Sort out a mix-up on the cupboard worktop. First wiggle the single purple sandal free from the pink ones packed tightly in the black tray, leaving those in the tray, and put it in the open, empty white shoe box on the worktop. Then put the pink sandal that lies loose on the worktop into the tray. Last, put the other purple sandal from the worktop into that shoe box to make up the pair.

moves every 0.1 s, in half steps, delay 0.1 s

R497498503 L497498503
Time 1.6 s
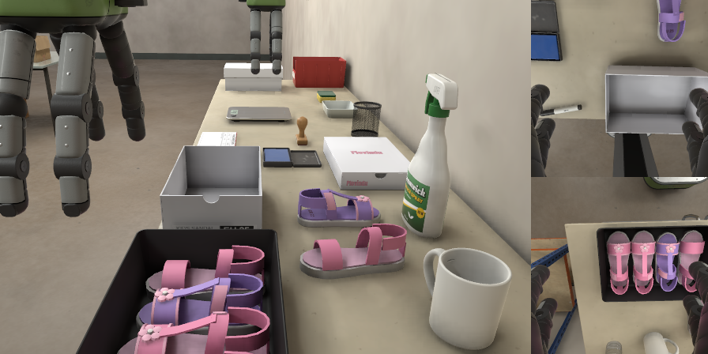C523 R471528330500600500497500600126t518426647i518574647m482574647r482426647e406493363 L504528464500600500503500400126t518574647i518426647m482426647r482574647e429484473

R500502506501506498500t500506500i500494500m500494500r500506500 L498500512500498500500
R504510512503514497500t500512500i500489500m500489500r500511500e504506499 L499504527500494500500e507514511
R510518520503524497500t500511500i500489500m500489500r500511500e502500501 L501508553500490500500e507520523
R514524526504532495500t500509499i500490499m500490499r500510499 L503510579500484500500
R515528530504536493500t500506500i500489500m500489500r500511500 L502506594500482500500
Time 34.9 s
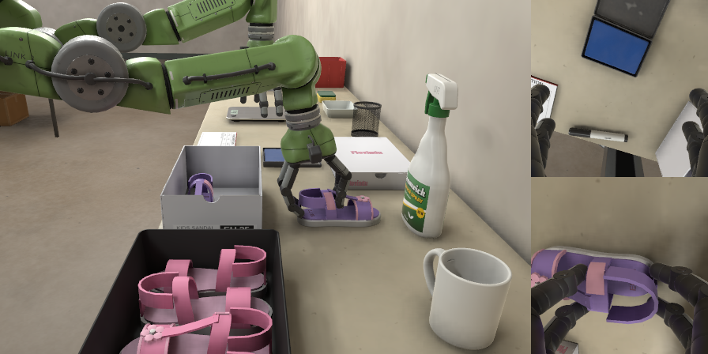C523 R528587435521598502403521489053t519466647i518535646m482534646r482465646e442526407 L501560512500600500536500407126t518574647i518426647m482426647r482574647e428516495

Rt500505500i500495500m500495500r500505500
Rt500506500i500495500m500495500r500505500
Rt500500499i500501500m500495500r500499500
Rt500502500i500497500m500498500r500503500
R494494498t500507498i500490498m500492498r500509498
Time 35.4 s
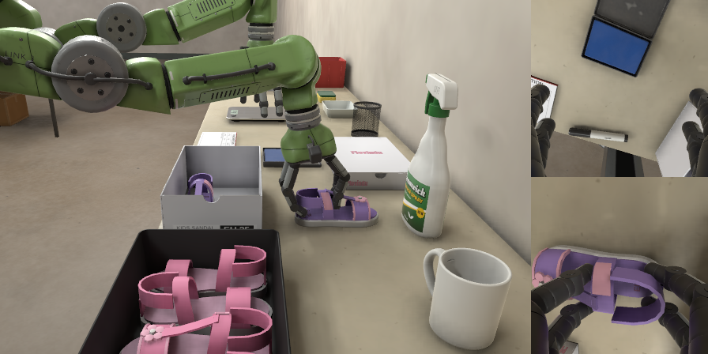C523 R528587435521598502403521489045t519470647i518531647m482529647r482469647e442526407 L501560512500600500536500407126t518574647i518426647m482426647r482574647e428516495

R494484498t500512497i500484496m500486496r500517496
R497460497t500513496i500483495m500484495r500518495
R494438498t500509498i500488497
R487420500500508500500m500492498
R480414502500518500500t500506498i500495500m500496500
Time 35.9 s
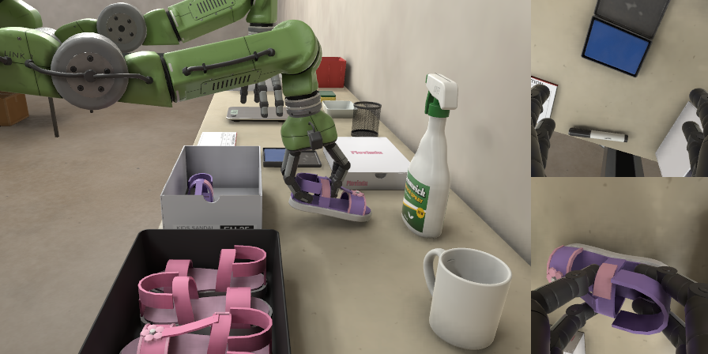C523 R528578435521598502403521490027t519477645i518520644m482518643r482476645e442524408 L501560512500600500536500407126t518574647i518426647m482426647r482574647e428516495

R475430506500528500500
R470454507499534502500
R468472508499538502500
R468480508498538499500
R468482508498536499500
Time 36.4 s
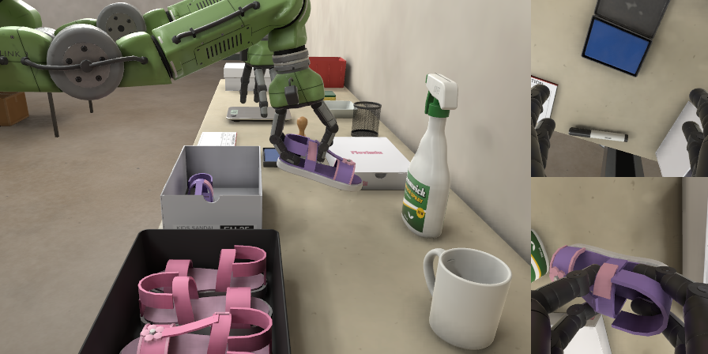C523 R521564437521598496404521518027t519478645i518520644m482519644r482476645e438523411 L501560512500600500536500407126t518574647i518426647m482426647r482574647e428516495

R468484508500536500500
R468486508499536502500
R468488508499536502500
R470488509500536500500
R468492506500536500500
